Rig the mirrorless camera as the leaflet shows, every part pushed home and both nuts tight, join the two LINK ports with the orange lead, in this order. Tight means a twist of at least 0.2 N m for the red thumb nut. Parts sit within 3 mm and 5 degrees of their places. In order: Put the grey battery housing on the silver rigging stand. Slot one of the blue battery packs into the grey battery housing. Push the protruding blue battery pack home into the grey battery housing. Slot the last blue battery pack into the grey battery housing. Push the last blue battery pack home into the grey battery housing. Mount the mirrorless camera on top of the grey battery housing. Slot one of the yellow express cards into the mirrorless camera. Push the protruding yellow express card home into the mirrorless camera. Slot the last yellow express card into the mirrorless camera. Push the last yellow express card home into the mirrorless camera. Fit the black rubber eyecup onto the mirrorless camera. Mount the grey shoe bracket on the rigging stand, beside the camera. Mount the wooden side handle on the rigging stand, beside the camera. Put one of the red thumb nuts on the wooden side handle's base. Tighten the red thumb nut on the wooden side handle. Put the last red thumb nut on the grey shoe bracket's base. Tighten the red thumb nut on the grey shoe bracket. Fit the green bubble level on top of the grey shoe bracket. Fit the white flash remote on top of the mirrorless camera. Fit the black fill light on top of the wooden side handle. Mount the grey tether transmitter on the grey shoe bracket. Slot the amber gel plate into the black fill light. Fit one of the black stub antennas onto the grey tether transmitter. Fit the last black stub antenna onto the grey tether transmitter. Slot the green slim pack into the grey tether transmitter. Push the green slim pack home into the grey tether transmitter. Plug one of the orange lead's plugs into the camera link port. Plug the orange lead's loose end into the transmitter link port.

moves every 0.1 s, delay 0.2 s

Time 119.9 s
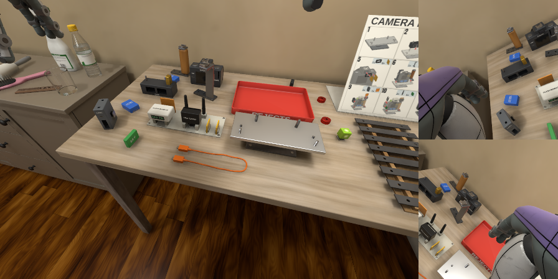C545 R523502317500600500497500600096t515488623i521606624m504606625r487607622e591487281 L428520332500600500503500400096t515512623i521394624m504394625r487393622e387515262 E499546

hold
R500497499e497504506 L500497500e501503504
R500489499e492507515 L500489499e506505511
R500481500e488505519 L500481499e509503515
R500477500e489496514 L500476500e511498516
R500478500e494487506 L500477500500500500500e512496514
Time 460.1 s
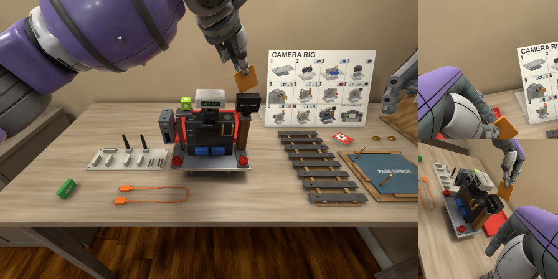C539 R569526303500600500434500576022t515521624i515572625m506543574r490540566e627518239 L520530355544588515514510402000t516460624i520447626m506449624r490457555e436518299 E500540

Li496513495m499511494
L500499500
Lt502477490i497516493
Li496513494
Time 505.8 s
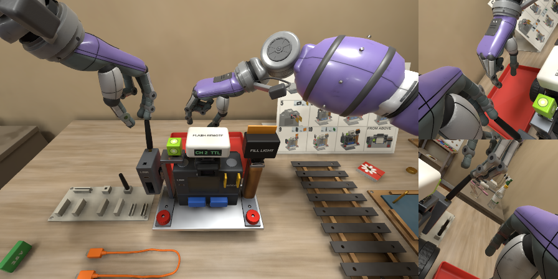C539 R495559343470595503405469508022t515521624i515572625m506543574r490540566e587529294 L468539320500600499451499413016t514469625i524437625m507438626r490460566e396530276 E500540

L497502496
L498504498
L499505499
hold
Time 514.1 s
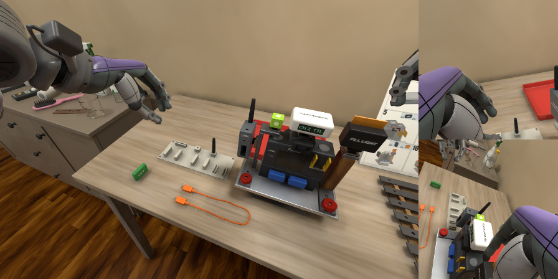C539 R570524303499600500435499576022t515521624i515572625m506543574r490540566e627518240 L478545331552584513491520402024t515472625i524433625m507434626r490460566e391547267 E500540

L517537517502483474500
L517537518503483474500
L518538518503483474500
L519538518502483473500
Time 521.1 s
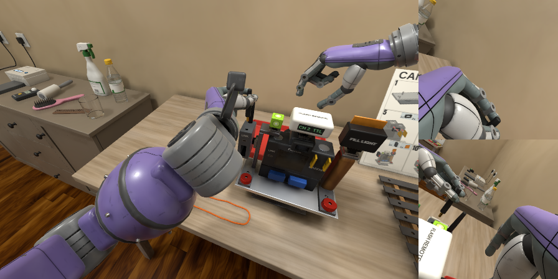C539 R558541344475595518422469554022t515521624i515572625m506543574r490540566e620522260 L522540337578518560562493422003t515462625i524444625m506444626r490458556e446581281 E500540

hold
hold
hold
L500500500501501503500
L500501500501501506500
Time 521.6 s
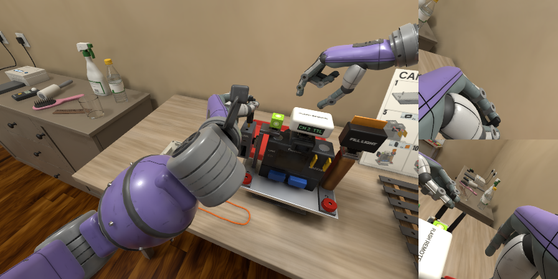C539 R558541344475595518422469554022t515521624i515572625m506543574r490540566e620522260 L523542337578518560562493422003t515462625i524444625m506444626r490458556e446582280 E500540

L500502500t500481492i498510496m500512494r500499500
L500503500
L500503500
L500503500
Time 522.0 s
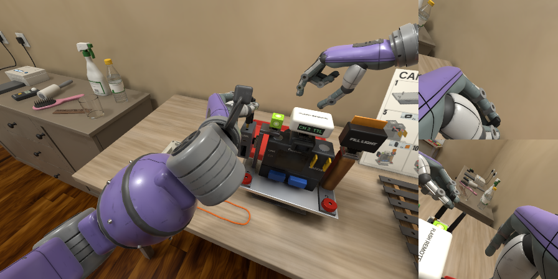C539 R558541344475595518422469554022t515521624i515572625m506543574r490540566e620522260 L522543337577522560562497422003t515462624i524444625m507444626r490457556e445581281 E500540

L500504500
L500504499
L500504499
L500504500
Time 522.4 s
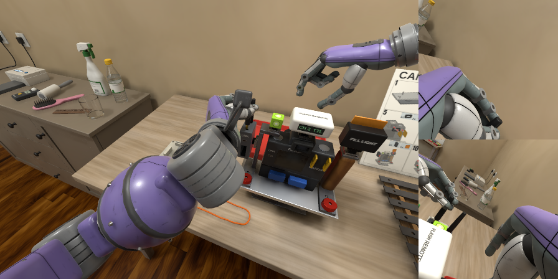C539 R558541344475595518422469554022t515521624i515572625m506543574r490540566e620522260 L522544337577522560562497422003t515462624i524445625m507444626r490457556e444582280 E500540

hold
hold
R500500500 L501500500
L501499500
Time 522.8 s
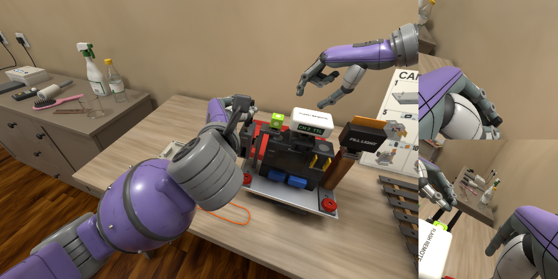C539 R558541344475595518422469554022t515521624i515572625m506543574r490540566e620522260 L522545337577522560562497422003t516462624i524445625m507444626r490457556e444582280 E500540

L500497500
L500496501
hold
L500499500
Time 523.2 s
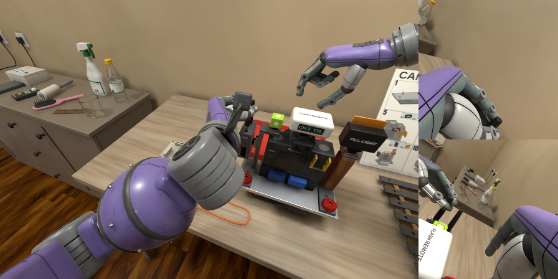C539 R558541344475595518422469554022t515521624i515572625m506543574r490540566e620522260 L522544337577522560562497422003t515463624i524445625m507444626r490457556e445582280 E500540

hold
hold
L499500499501500499500
L498501498502500498500
L498501497502500497500e495502497
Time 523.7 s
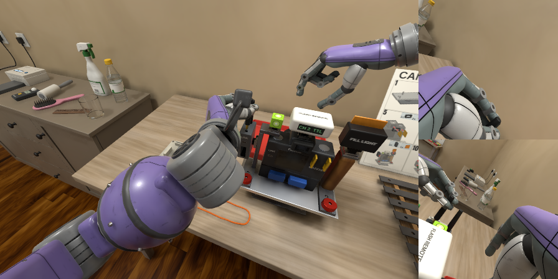C539 R558541344475595518422469554022t515521624i515572625m506543574r490540566e620522260 L522543337577521560562497422003t515463624i524445625m507444626r490457556e445582280 E500540

L498500497502500497500
L498500497502500497500
L498501497502500498500
L499502498502499498500
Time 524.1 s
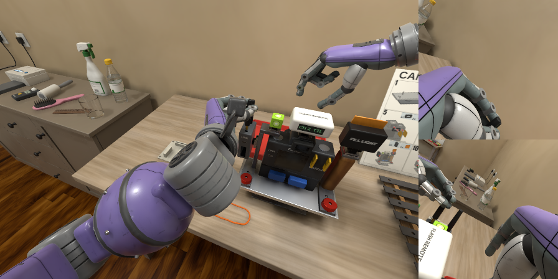C539 R558541344475595518422469554022t515521624i515572625m506543574r490540566e620522260 L522543335578516561562497421003t515463624i524445625m507444626r490457556e443583278 E500540

L500503499
L500504500500500500500
L500504500
L500504500
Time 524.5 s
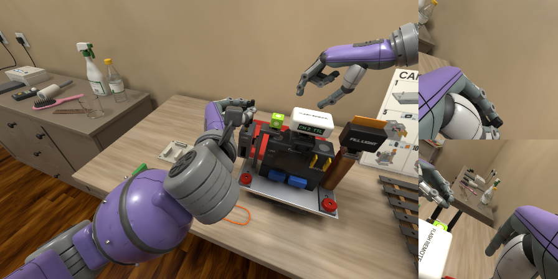C539 R558541344475595518422469554022t515521624i515572625m506543574r490540566e620522260 L521544335578514561562497422003t515463624i524445625m507444626r490457556e442584277 E500540

hold
L500503500
hold
hold
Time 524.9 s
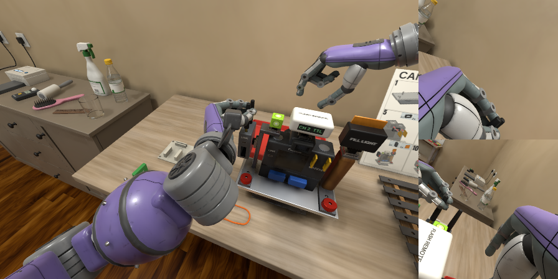C539 R558541344475595518422469554022t515521624i515572625m506543574r490540566e620522260 L521545335578514561562497422003t515463624i524445625m507444626r490457556e442585276 E500540

hold
L501503500t500475490i497512495m498513493
L501504500t500474489m498514493
L500505500
L500506500i498513494m498515492
hold
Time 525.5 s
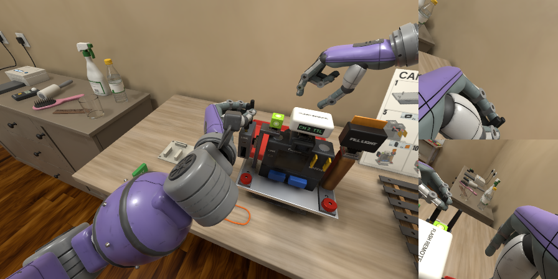C539 R558541344475595518422469554022t515521624i515572625m506543574r490540566e620522260 L521546335578514561562497422003t515462624i523445625m507444626r490457556e442585276 E500540

hold
Li498512495m502516491
hold
hold
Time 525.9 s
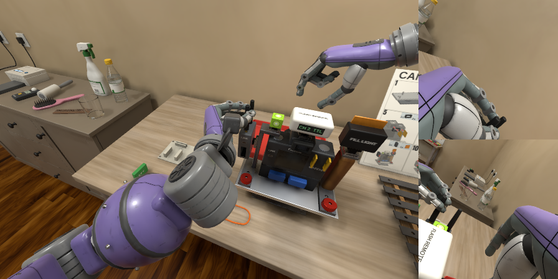C539 R558541344475595518422469554022t515521624i515572625m506543574r490540566e620522260 L521546335578514561562497422002t515462624i523446624m502445626r490457556e442585275 E500540

L500505499
L501506499m504517491
L501507499
L501507500
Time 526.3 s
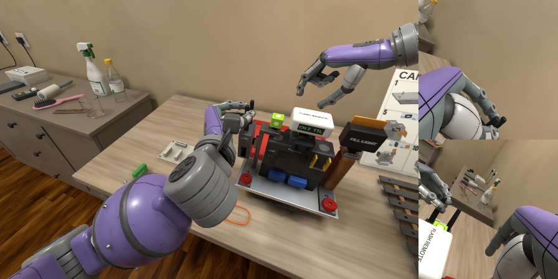C539 R558541344475595518422469554022t515521624i515572625m506543574r490540566e620522260 L521546335578514561562498422002t515462624i524446624m501445625r490457556e441586275 E500540

L501507500t498475489i496512495m500515492
L501508500
hold
hold
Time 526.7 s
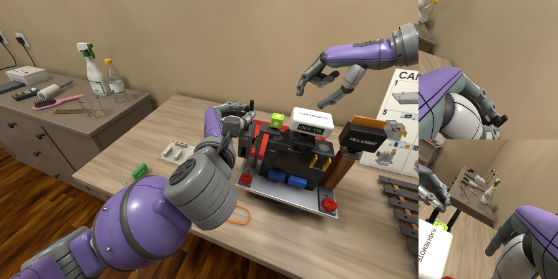C539 R558541344475595518422469554022t515521624i515572625m506543574r490540566e620522260 L521547334578513561562498422002t516461624i524446625m506444626r490457556e441586275 E500540

hold
L501507500
L501508500
L501508500t496476490
L501508500
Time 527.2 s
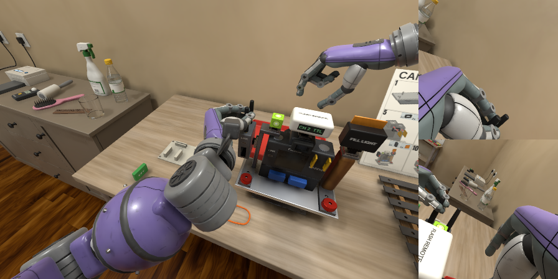C539 R558541344475595518422469554022t515521624i515572625m506543574r490540566e620522260 L521548334578513561562498422001t516461624i523446625m505444626r490457556e441587274 E500540

L501509499
Le497501499
L501508500
hold
